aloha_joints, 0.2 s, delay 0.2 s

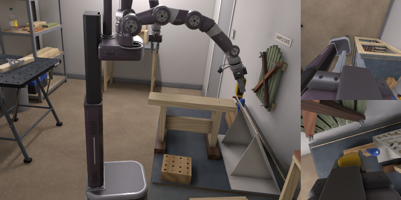R joints 8 69 13 48 -10 26 20, 683 -298 1077, 39 -14 -91, -34 -94 0, 46. L joints 30 1 55 108 1 16 39, 292 320 1131, 1 0 -100, 94 -35 1, 30. Torso joints 964. Base. Camera -73 -1535 1572, 17 90 -41, 98 -16 6
[0.523, 0.020, 0.957, 1.884, 0.014, 0.272, 0.680, 0.32, 0.145, 1.204, 0.232, 0.835, -0.183, 0.459, 0.353, 0.49, 0.964, 0.000, 0.000, 0.000]

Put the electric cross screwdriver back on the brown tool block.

[0.523, 0.021, 0.957, 1.884, 0.014, 0.272, 0.680, 0.32, 0.145, 1.219, 0.228, 0.825, -0.181, 0.464, 0.352, 0.39, 0.964, 0.000, 0.000, 0.000]
